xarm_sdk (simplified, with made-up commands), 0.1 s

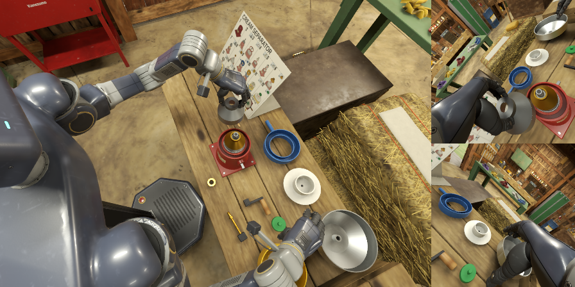R 423 -400 216, 25 0 -97, 97 0 25, 96, tips 15 -12 123, 21 106 124, 4 106 125, -13 107 122, -28 104 102. L 512 23 299, 0 1 -100, -78 63 0, 41, tips 16 -17 124, 24 -73 125, 7 -74 125, -10 -43 56, -22 -42 51. Base. Camera 229 -263 864, 23 32 -92, 80 -60 -1
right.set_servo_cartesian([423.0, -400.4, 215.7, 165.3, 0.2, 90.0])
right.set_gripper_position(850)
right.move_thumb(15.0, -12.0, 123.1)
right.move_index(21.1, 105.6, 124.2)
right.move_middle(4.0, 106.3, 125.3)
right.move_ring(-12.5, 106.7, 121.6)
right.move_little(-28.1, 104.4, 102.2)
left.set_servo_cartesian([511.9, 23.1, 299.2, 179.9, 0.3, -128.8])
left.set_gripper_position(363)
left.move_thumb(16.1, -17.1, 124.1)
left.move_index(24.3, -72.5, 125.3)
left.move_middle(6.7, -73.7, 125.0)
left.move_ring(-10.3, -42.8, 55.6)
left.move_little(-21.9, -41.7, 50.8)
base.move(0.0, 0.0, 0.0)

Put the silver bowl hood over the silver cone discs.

right.set_servo_cartesian([422.9, -400.4, 215.5, 165.3, 0.2, 90.0])
left.set_servo_cartesian([491.4, -21.5, 310.4, 180.0, 0.1, -129.3])
left.set_gripper_position(232)
left.move_thumb(17.7, -37.1, 120.1)
left.move_index(22.9, -62.3, 123.0)
left.move_middle(6.4, -64.1, 122.2)
left.move_ring(-10.6, -42.3, 56.1)
left.move_little(-21.2, -40.8, 51.4)
